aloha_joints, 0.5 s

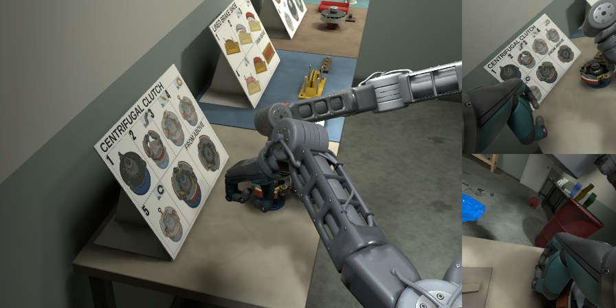R joints 58 19 -67 77 95 -101 -98, 457 -37 -2, -1 0 -100, -89 45 1, 3, tips 17 33 107, 18 58 108, 7 43 67, -10 40 59. L joints 65 64 -60 121 63 -72 37, 521 226 160, 0 1 -100, -95 30 0, 7, tips 17 -31 107, 18 -63 108, 6 -43 74, -10 -40 66. Torso joints 289. Base. Camera 290 990 802, 28 -79 -55, -94 -34 1
[1.141, 1.121, -1.049, 2.113, 1.095, -1.257, 0.651, 0.08, 0.017, -0.031, 0.107, 0.018, -0.063, 0.108, 0.006, -0.043, 0.074, -0.010, -0.040, 0.066, 1.016, 0.327, -1.162, 1.339, 1.661, -1.761, -1.707, 0.03, 0.017, 0.033, 0.107, 0.018, 0.058, 0.108, 0.007, 0.043, 0.067, -0.010, 0.040, 0.059, 0.289, 0.000, 0.000, 0.000]

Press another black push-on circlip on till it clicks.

[1.141, 1.119, -1.049, 2.114, 1.093, -1.259, 0.654, 0.08, 0.017, -0.031, 0.107, 0.018, -0.064, 0.107, 0.006, -0.044, 0.074, -0.010, -0.040, 0.065, 1.084, 0.396, -1.140, 1.496, 1.766, -1.784, -1.557, 0.00, 0.018, 0.036, 0.105, 0.019, 0.054, 0.107, 0.007, 0.044, 0.067, -0.010, 0.041, 0.059, 0.289, 0.000, 0.000, 0.000]
